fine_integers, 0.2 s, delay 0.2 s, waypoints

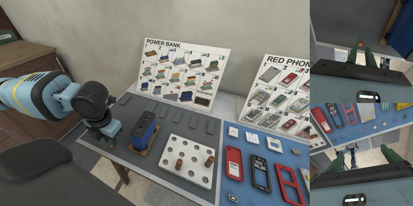R 371 -313 229, 0 0 -100, 0 -100 0, 110. L 339 298 46, -1 1 -100, 6 -100 -1, 24. Base. Head 28 43. Camera 203 39 466, 64 34 -68, 47 -88 0
37116,-31289,22850,-31404,37,17,11000,33936,29794,4612,-31334,-1018,103,2393,0,0,0,4899,7517

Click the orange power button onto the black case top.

37134,-31229,22840,-31404,25,23,11000,33946,30086,1999,-31330,-1153,92,2393,31,17,-9,4893,7516
